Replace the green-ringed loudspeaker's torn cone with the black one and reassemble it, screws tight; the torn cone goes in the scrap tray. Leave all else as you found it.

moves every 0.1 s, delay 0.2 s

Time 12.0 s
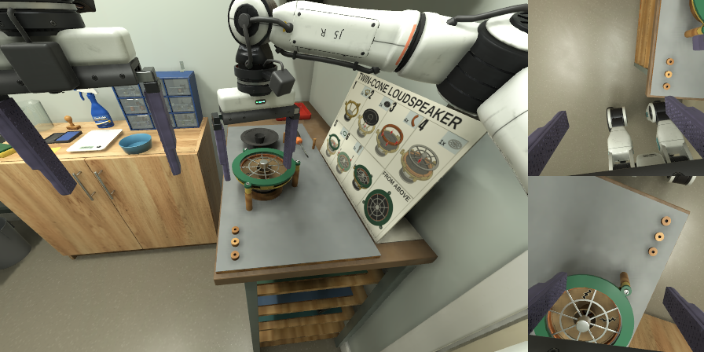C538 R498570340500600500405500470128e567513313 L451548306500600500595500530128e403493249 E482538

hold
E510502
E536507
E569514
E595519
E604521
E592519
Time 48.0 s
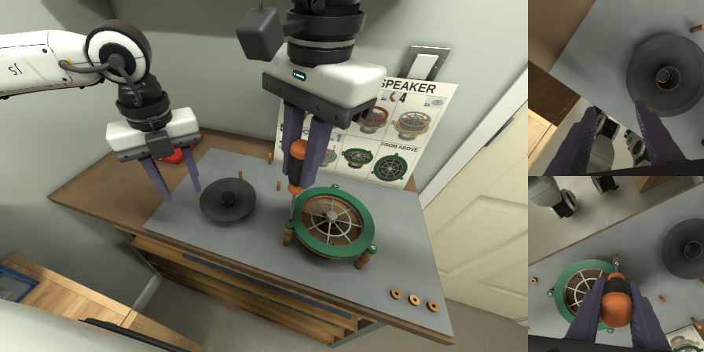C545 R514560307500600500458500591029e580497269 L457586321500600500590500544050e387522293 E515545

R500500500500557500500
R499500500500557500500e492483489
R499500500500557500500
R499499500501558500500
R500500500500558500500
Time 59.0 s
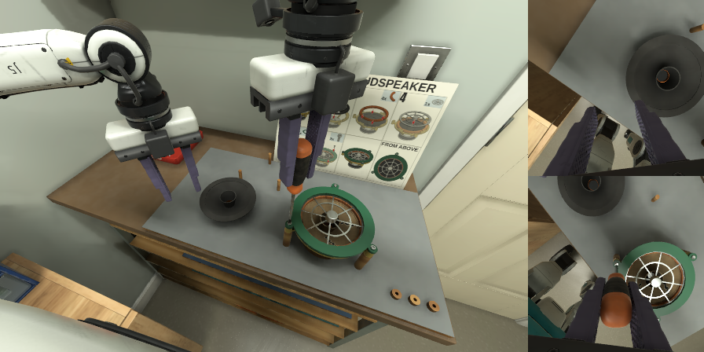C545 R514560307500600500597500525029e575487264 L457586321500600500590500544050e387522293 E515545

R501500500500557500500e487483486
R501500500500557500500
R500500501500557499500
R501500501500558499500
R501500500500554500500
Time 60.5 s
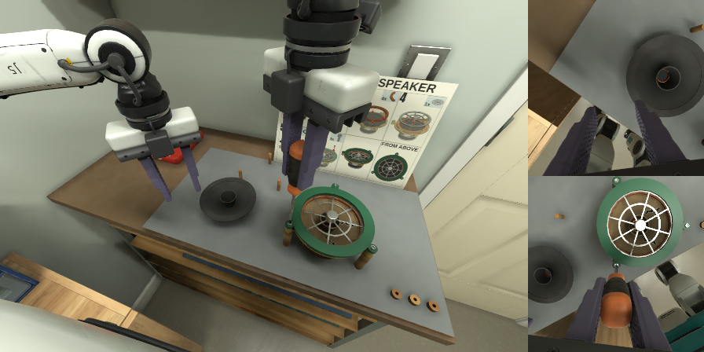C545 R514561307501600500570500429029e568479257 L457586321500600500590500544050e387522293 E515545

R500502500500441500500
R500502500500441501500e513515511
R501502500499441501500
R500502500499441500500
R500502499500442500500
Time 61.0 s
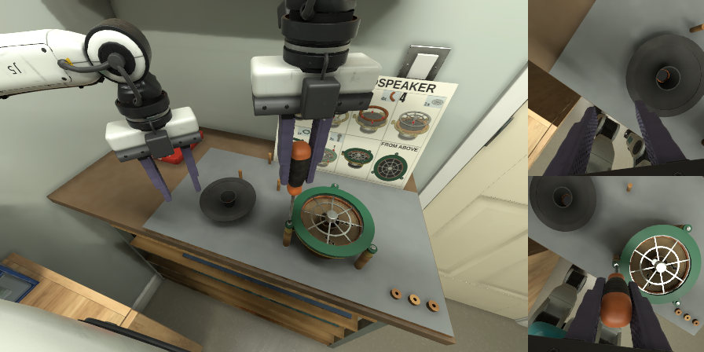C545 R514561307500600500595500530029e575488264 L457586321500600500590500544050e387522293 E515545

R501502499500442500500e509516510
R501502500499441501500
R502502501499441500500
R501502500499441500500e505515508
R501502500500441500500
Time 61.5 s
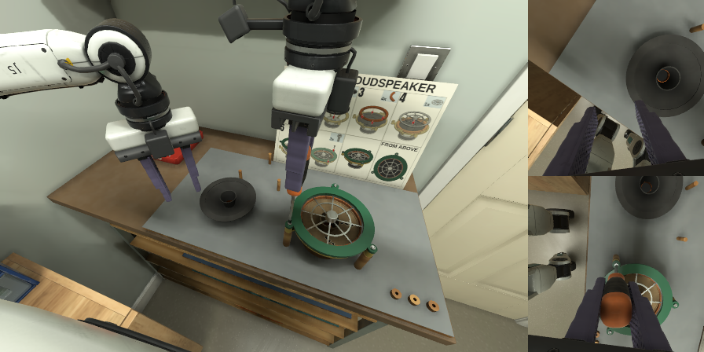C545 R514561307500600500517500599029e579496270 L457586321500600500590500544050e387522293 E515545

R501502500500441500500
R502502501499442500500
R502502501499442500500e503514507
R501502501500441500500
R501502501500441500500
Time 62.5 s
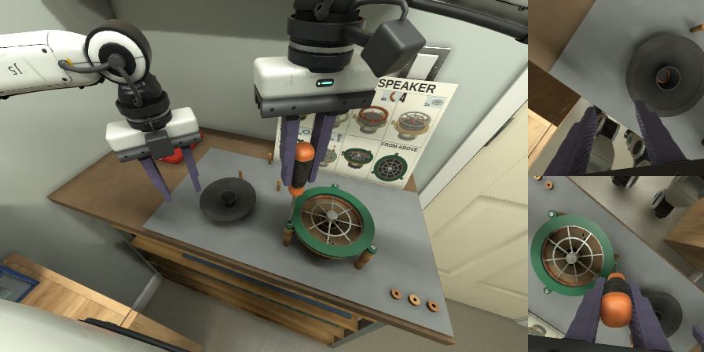C545 R515561307500600500404500471029e581510276 L457586321500600500590500544050e387522293 E515545

R500496499500546500500
R500499500500555500500
R500499500500557500500e500486493
R500499499500557500500
R499500499500557500500
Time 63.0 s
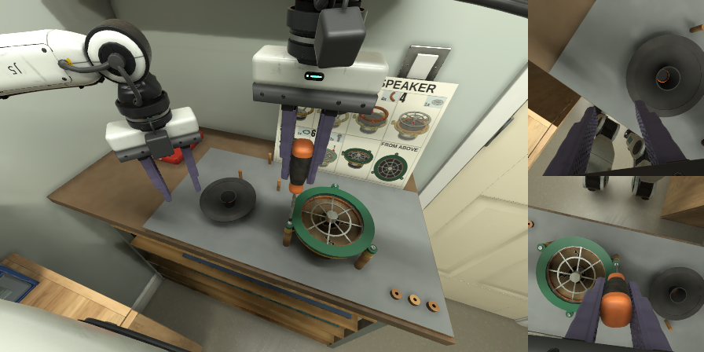C545 R515560307500600500411500547029e581504273 L457586321500600500590500544050e387522293 E515545

R499500500500558500500
R499500500500558500500e497485492
R500500500500557500500
R500500500500557500500
R499500500501557500500e495484490
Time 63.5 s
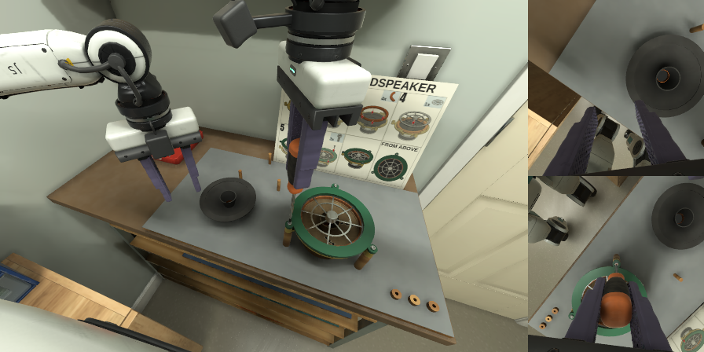C545 R514560307500600500500500600029e579497270 L457586321500600500590500544050e387522293 E515545

R499500501501557500500
R499500500500558500500
R500500501500558500500
R500500501500557500500e491483488
R500500501500557500500
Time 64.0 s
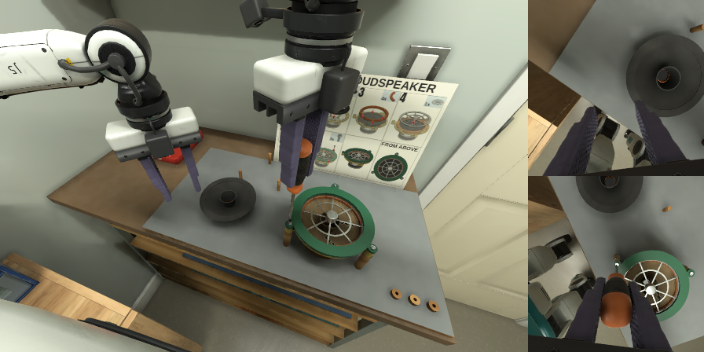C545 R514560307500600500589500545029e576489265 L457586321500600500590500544050e387522293 E515545

R500500501500557500500
R500500500500557500500
R501500500500557500500
R501500500500557499500e483484486
R500500500500558499500
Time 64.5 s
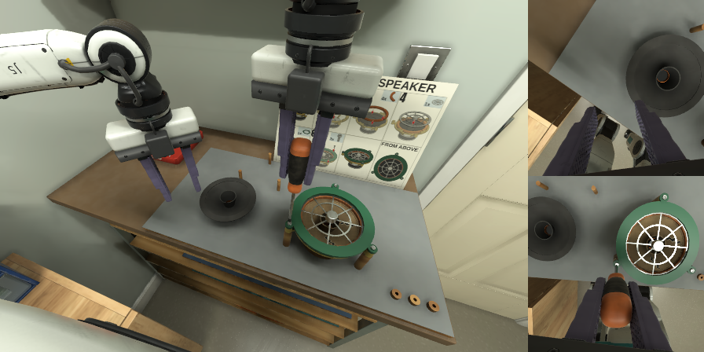C545 R514560307500600500582500442029e570481258 L457586321500600500590500544050e387522293 E515545

R500500501500554500500
R501502500500533500500
R501505500500511500500
hold
hold
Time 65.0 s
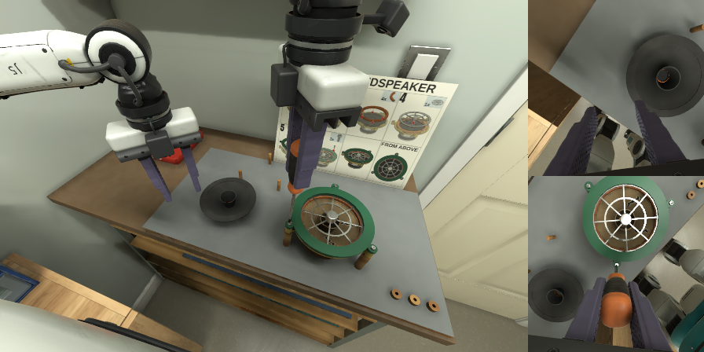C545 R514561307500600500521500402029e564476254 L457586321500600500590500544050e387522293 E515545

R500502500500476500500
R500502500500451500500
R500502500500442500500
R500502500500442500500e515514512
R500502500500441500500
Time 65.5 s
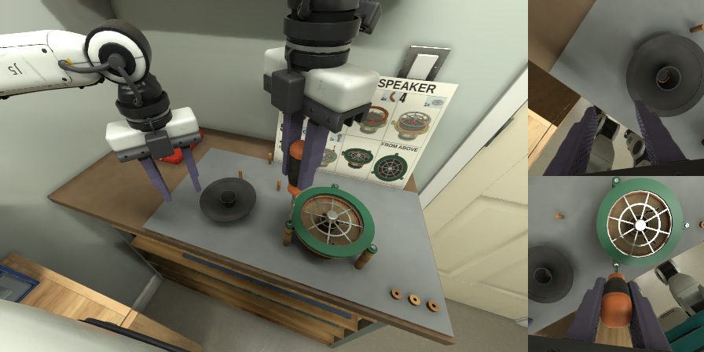C545 R514561307501600500571500429029e569480258 L457586321500600500590500544050e387522293 E515545

R500502500500441500500
R500502500499441500500
R500502500499441500500e511516512
R501502500499442501500
R501502499500442501500
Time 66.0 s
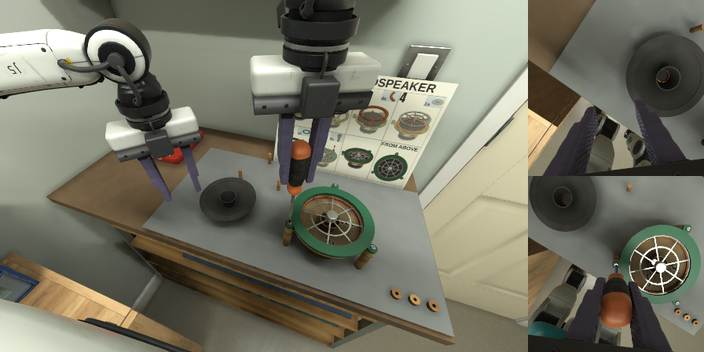C545 R514561307501600500595499530029e575488264 L457586321500600500590500544050e387522293 E515545

R501502499500441500500
R501502500499441500500e506515509
R501502500499442500500
R501502500500442500500
R501502500500441500500
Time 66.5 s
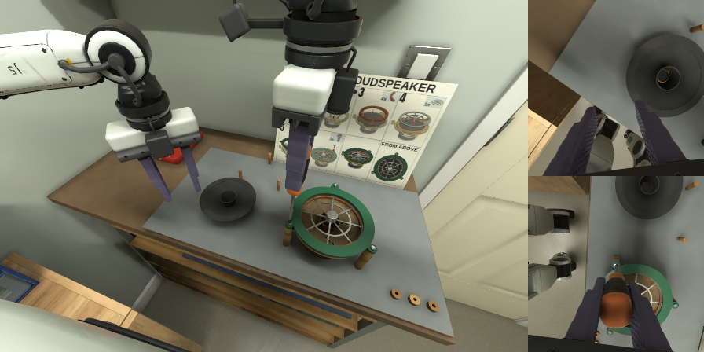C545 R514561307500600500518500598029e579496269 L457586321500600500590500544050e387522293 E515545

R501502501499441500500
R501502501499441500500e503514507
R501502500500441500500
R501502500500442500500
R501502501500442500500
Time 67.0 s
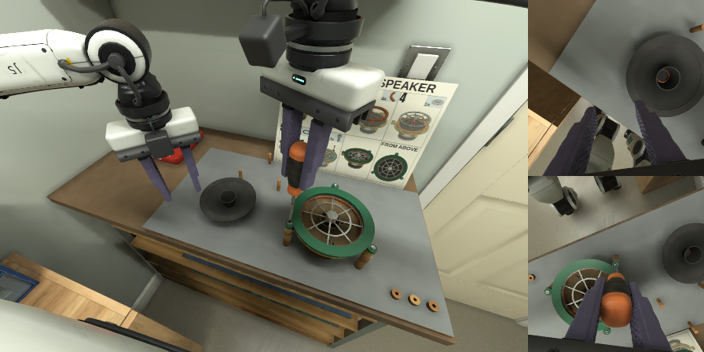C545 R514561307500600500420500560029e581504273 L457586321500600500590500544050e387522293 E515545

R501502502500441500500e501512505
R501501501500445500500
R501499501500466500500
R500496501500491500500
R500494500500522500500
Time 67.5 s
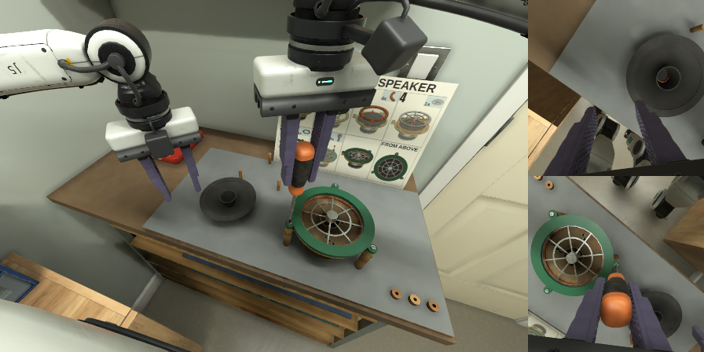C545 R515561307500600500404500471029e581509276 L457586321500600500590500544050e387522293 E515545

R500496499500546500500
R500498500500555500500
R500499500500557500500e499485493
R499500500500558500500
R499500499500557500500
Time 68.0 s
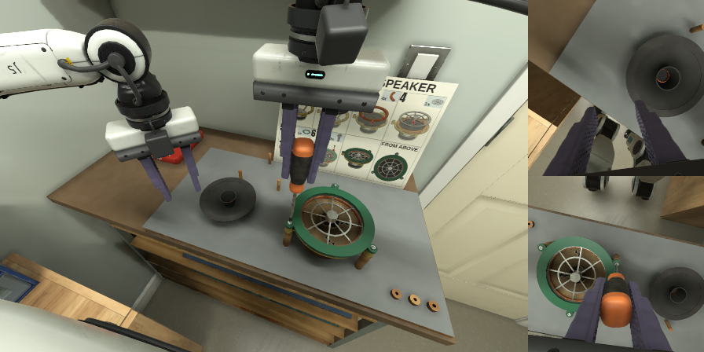C545 R515559307500600500411500546029e581504273 L457586321500600500590500544050e387522293 E515545

R499500499500557500500
R499500500500557500500e498485492
R499500500500558500500
R500500500501558500500
R500500501501557500500
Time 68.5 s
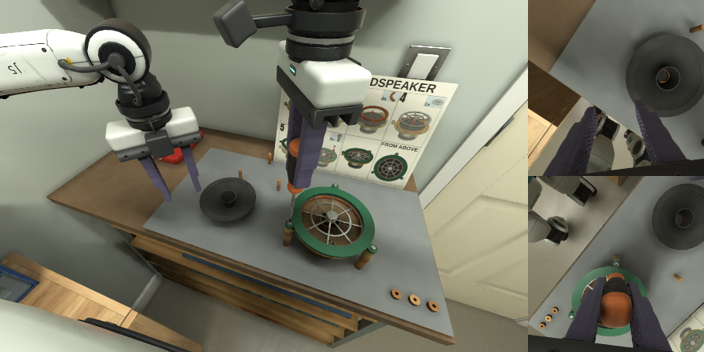C545 R514560307500600500501500600029e579497270 L457586321500600500590500544050e387522293 E515545

R500500501500557500500e494484490
R499500500500557500500
R499500501500557500500
R500500501500558500500
R501500501501558500500e490483487
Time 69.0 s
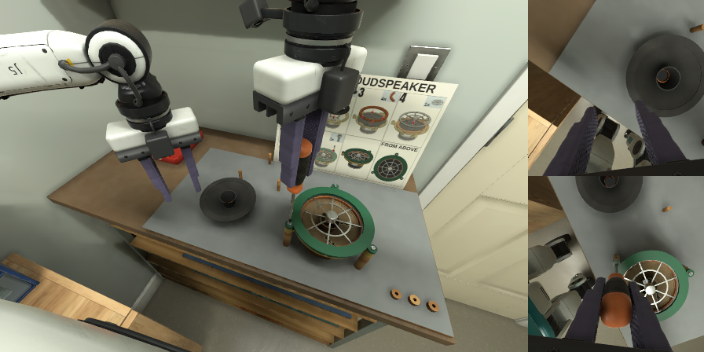C545 R514560307500600500589500546029e576489265 L457586321500600500590500544050e387522293 E515545

R500500500501557500500
R500499500500557500500
R501500500500557500500
R501500501500557500500e484485486
R501500500500557500500
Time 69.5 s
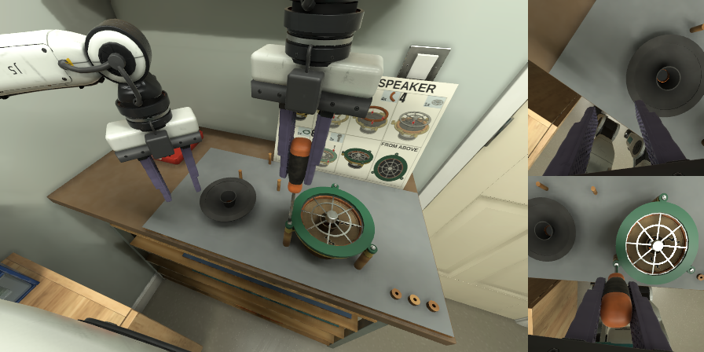C545 R514560307500600500581500442029e570480258 L457586321500600500590500544050e387522293 E515545

R500500500500553500500
R500503500500533500500
R500505500500512500500
R500504500
hold
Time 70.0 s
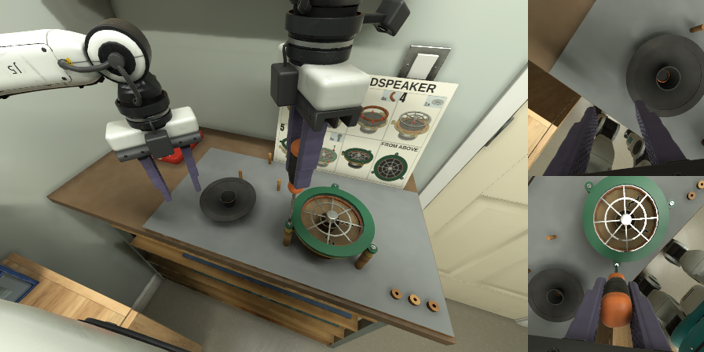C545 R514561307500600500521500402029e563476253 L457586321500600500590500544050e387522293 E515545

hold
R500502501500476500500
R500502501500453500500
R500502500500446500500
R500502500500445501500e515512512
R500502500500444501500
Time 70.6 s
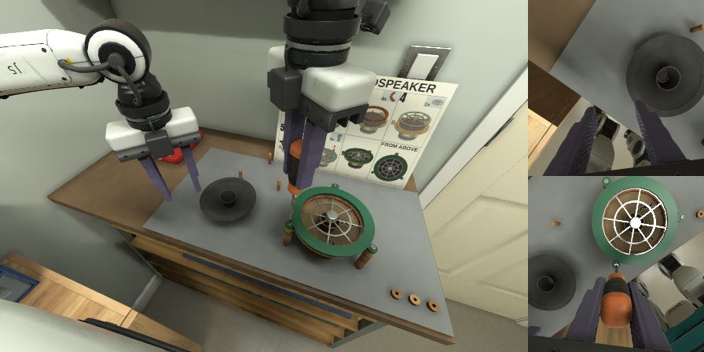C545 R514561307501600500561499420029e568479257 L457586321500600500590500544050e387522293 E515545

R500502500500444500500
R500502500500444500500
R500502500500445500500
R500502500500445500500
R501502500499444500500e509515509
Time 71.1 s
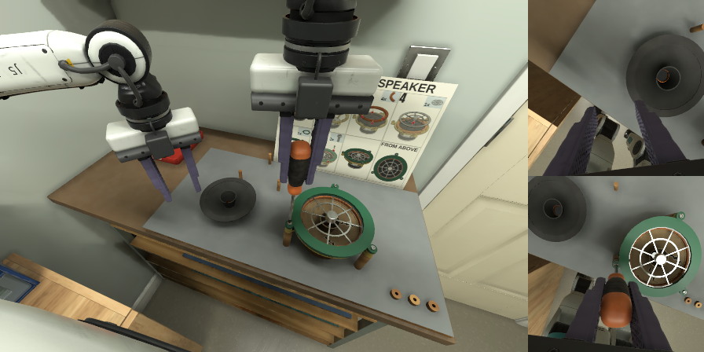C545 R514561307501600500599499511029e575487264 L457586321500600500590500544050e387522293 E515545

R501502500499444500500
R501502500500445500500
R501502500500445500500
R501502500499444500500e506515508
R501502500499444500500
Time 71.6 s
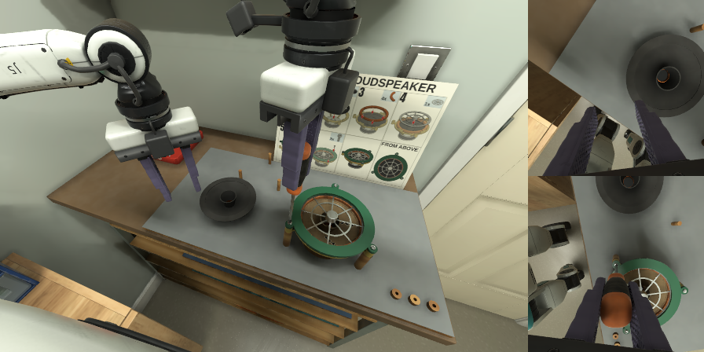C545 R514561307500600501541499591029e579495269 L457586321500600500590500544050e387522293 E515545

R501502500500448500500
R501502500500467500500
hold
hold
hold
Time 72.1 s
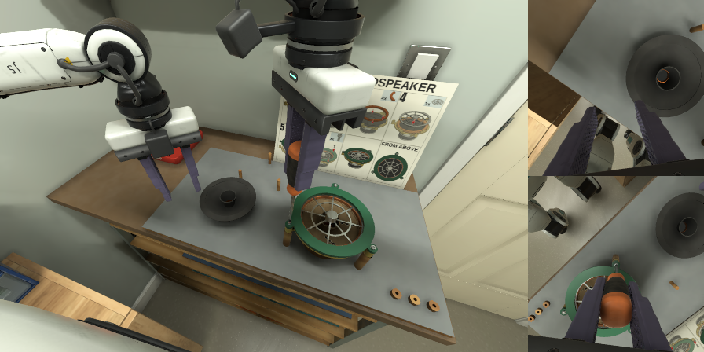C545 R514561307500600501463499593029e580500271 L457586321500600500590500544050e387522293 E515545

R501499500500500500500
R501496500500503500500
R501488500500514500500
R502481499500526500500
R508481497500538500500e502482487
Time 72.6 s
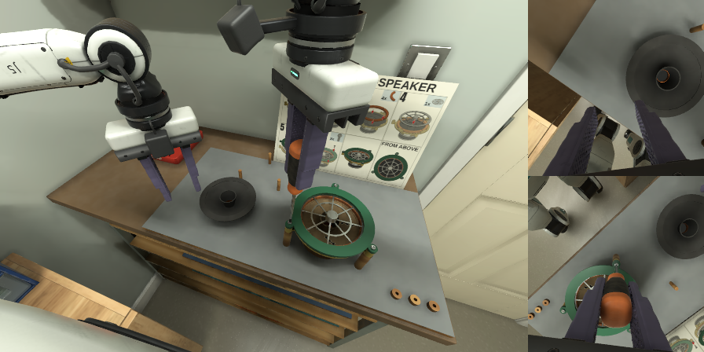C545 R514558307500600500472500596029e580499270 L457586321500600500590500544050e387522293 E515545

R516486495500547500500e509481483
R524493493500552500500e517483480
R528498491500553500500e521486479
R530499491500553500500e521488477
R530499490500553500500e520488476
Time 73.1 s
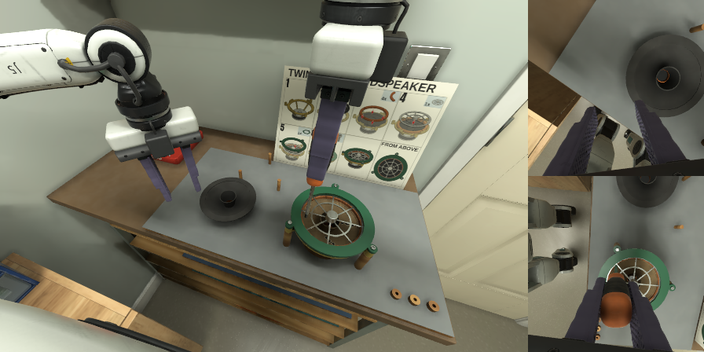C545 R524553303500600500556500583029e586490261 L457586321500600500590500544050e387522293 E515545

R530500490500552500500e518488475
R530500490500552500500e516488474
R530500490499553500500e514490474
R530499490499553500500e512490474
R530499491500551499500
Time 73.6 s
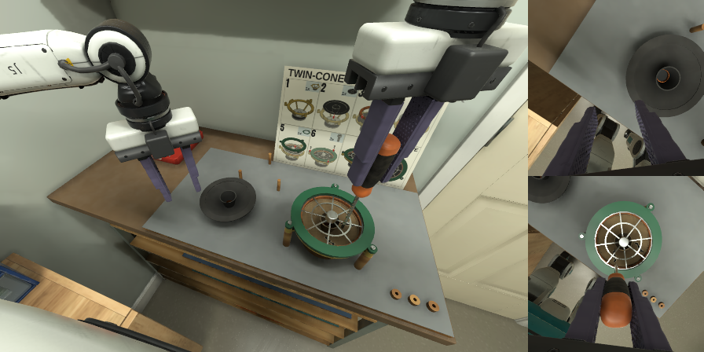C545 R541553298499600500600501497029e596484247 L457586321500600500590500544050e387522293 E515545

R527499491500547499500
R520500493500535499500
R513500496500523500500
R506500498500511500500
Re502502501
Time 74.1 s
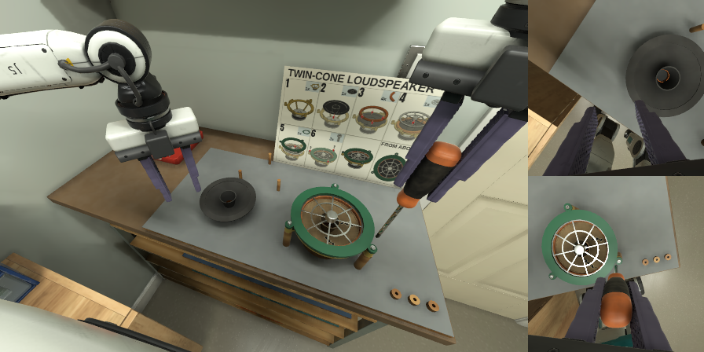C545 R553553294500600500571500429029e601481236 L457586321500600500590500544050e387522293 E515545

R500500500500500499500
hold
hold
R500506500500504500500
R500513501500509500500
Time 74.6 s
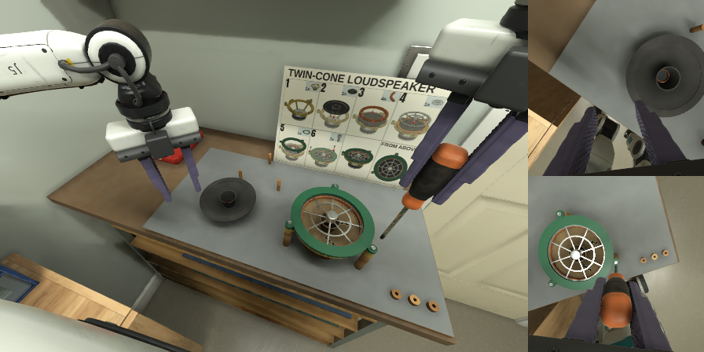C545 R554553294500600500569500427029e602481236 L457586321500600500590500544050e387522293 E515545

R500517501500510500500
R500516500500509500500e504506505
R500511500e507509506
R500507500e506508504
R501505500
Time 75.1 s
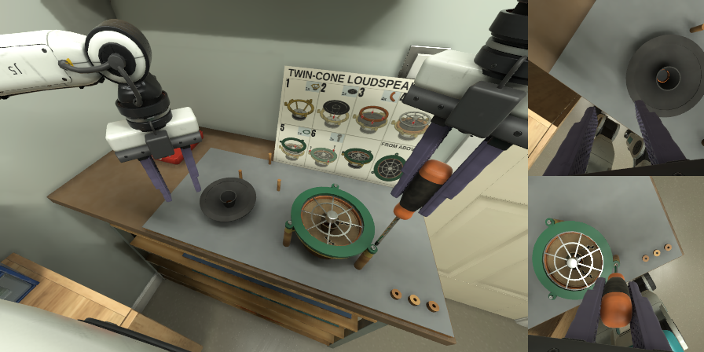C545 R554560294500600500557500418029e603483238 L457586321500600500590500544050e387522293 E515545

R500504500
R500503500500501500500
hold
R501502501500500500500
hold
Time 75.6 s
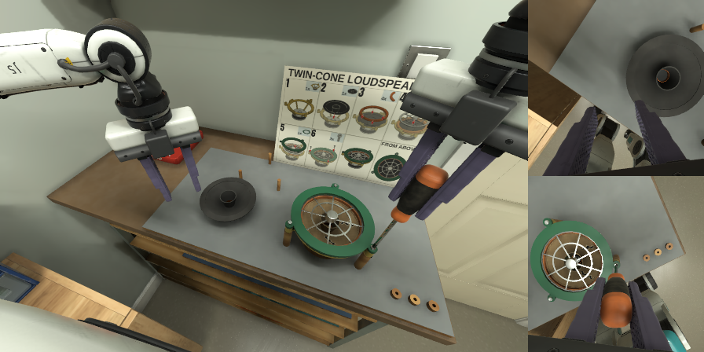C545 R554561294500600500557500418029e604484239 L457586321500600500590500544050e387522293 E515545

hold
R500503500500476500500
R500503500500452500500
R500503500500444500500e510514508
R500503500500443500500
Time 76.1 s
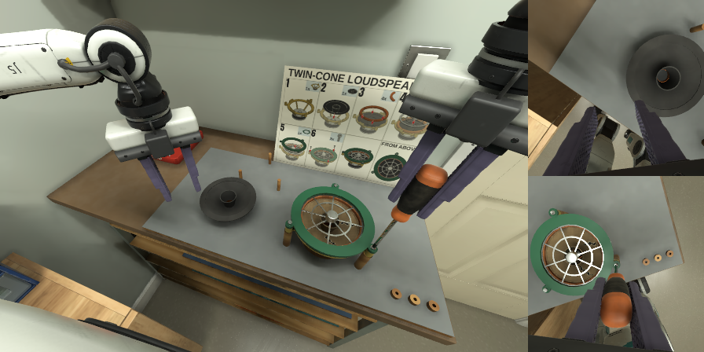C545 R554561294500600500582500442029e606487241 L457586321500600500590500544050e387522293 E515545

R500502500501443500500
R501502500500443500500e508515507
R501502500500443500500
R501502500500443500500
R501502500500443500500e506512506
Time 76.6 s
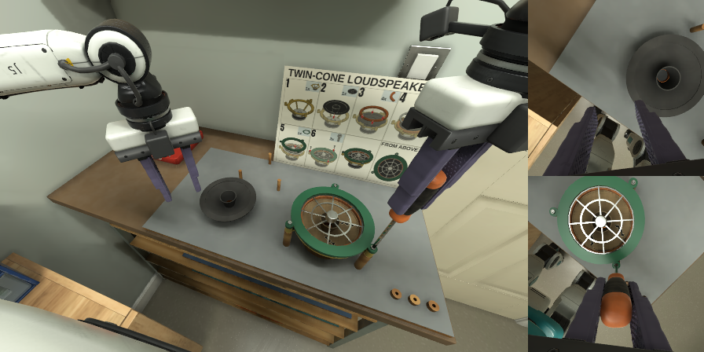C545 R553562294500600500590500544029e611495245 L457586321500600500590500544050e387522293 E515545

R501502500500443500500
R501502500501443500500
R501502500501443500500e504513506
R501502500500443499500
R501502500500443499500
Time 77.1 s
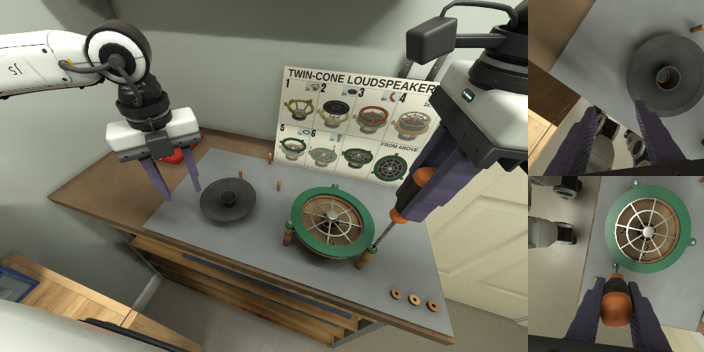C545 R554562293499600500505500600029e613503248 L457586321500600500590500544050e387522293 E515545

R501502501500443500500e502511505
R501502501500443500500
R501502500501443500500
R501502500501443500500e502511505
R501502501500443500500
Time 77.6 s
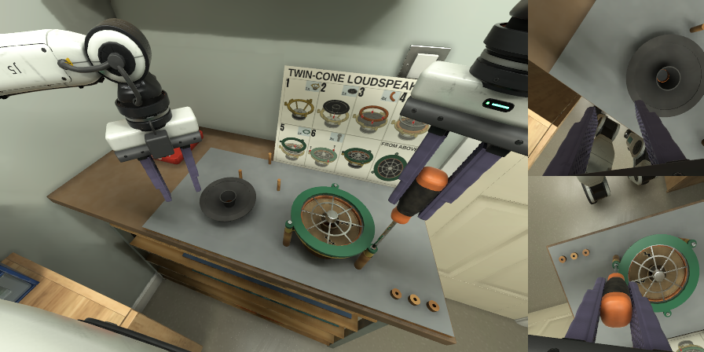C545 R554562293500600500415500552029e615509251 L457586321500600500590500544050e387522293 E515545

R501502501500446499500
R500502501500466499500
hold
R501502500501498500500
hold
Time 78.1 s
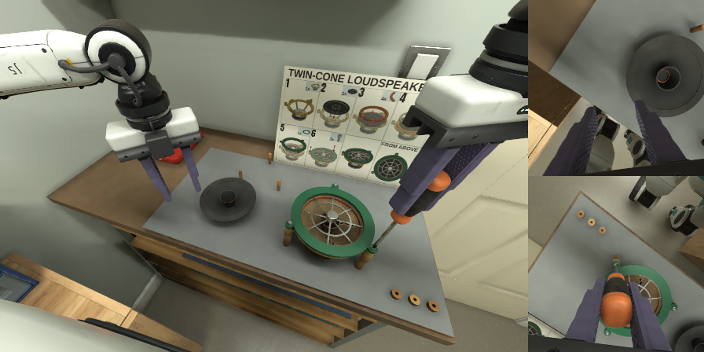C545 R554562293500600499402500482029e615513254 L457586321500600500590500544050e387522293 E515545

hold
R500498501500524499500e498491497
R499494501500549499500
R499494500500557499500
R499497499500557500500e498486493
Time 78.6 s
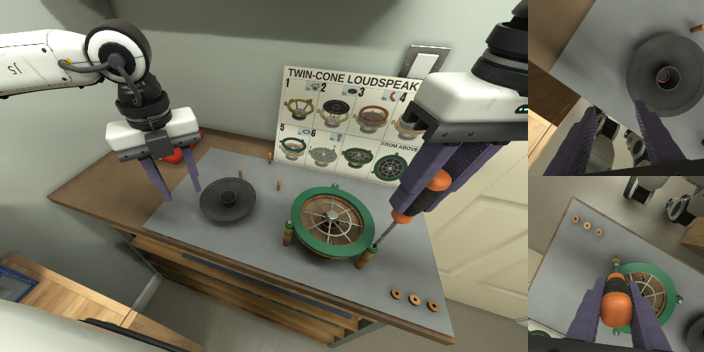C545 R554560293500600500402500518029e614510252 L457586321500600500590500544050e387522293 E515545

R500500500500557501500
R500500500500557500500
R500500500500557500500e497486494
R499500501501557500500
R500500501501558500500
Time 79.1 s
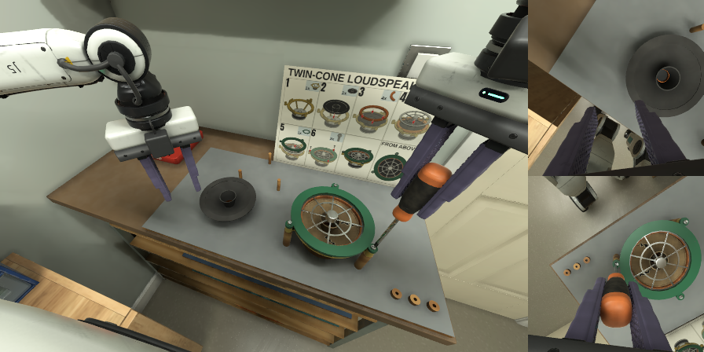C545 R554560293500600500470500595029e613503249 L457586321500600500590500544050e387522293 E515545

R500500500500558500500e495487493
R500500501500557500500
R500499501500557500500
R500500500500557500500e495486492
R501500500500557500500
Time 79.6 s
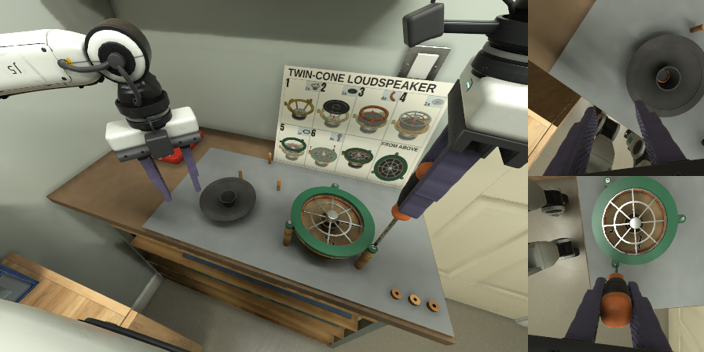C545 R554560294500600500571500571029e611497245 L457586321500600500590500544050e387522293 E515545

R500500500501558500500
R500500500500558500500e492485491
R501500500500557500500
R500500500500557500500
R500500500500557500500e489484492
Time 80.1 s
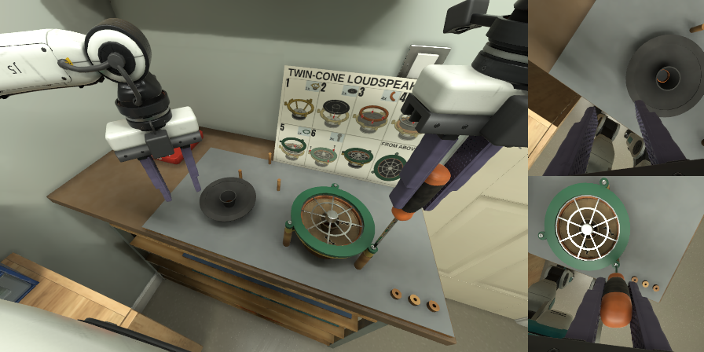C545 R554560294500600500595500469029e607488241 L457586321500600500590500544050e387522293 E515545

R501500500500557500500
R501500500500558500500e492489494
R500500499500554500500
R500503500500533500500e496496499
R500505500
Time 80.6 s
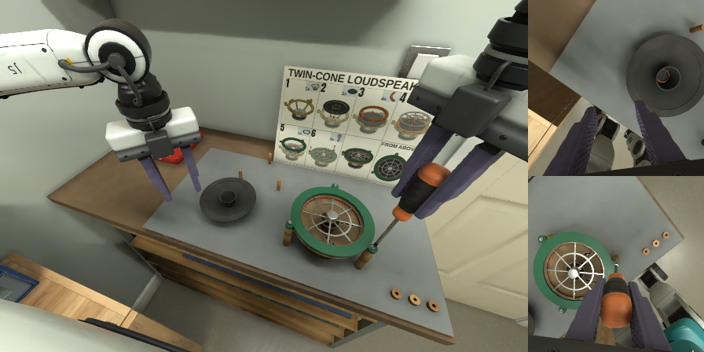C545 R554561294500600500519500402029e602482237 L457586321500600500590500544050e387522293 E515545

R500504500500502500500
hold
hold
hold
R500502501500475500500
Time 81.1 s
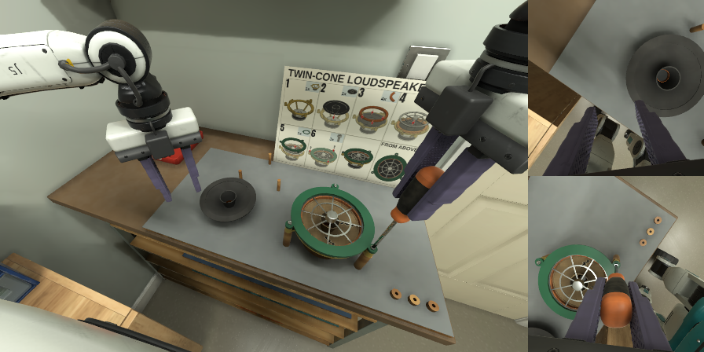C545 R554562294500600500508500400029e602482237 L457586321500600500590500544050e387522293 E515545

R500502501500450500500
R500502501500442500500
R500502500500442500500
R500502500500442500500e509515507
R501502500500441500500
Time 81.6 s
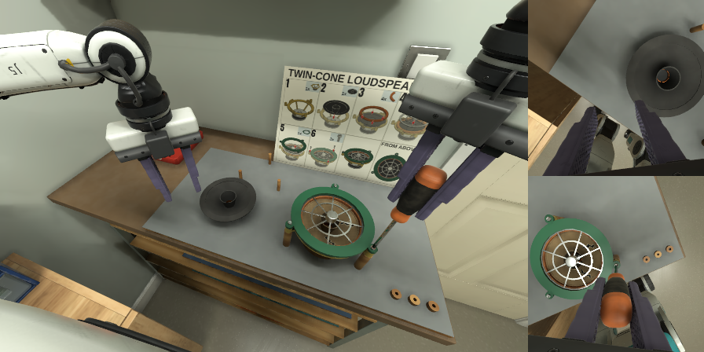C545 R554562294500600500577500436029e607489241 L457586321500600500590500544050e387522293 E515545

R501502500500441500500
R501502500500441500500e508514507
R501502500500441500500
R500502500500441500500
R501502500500442500500e505513507
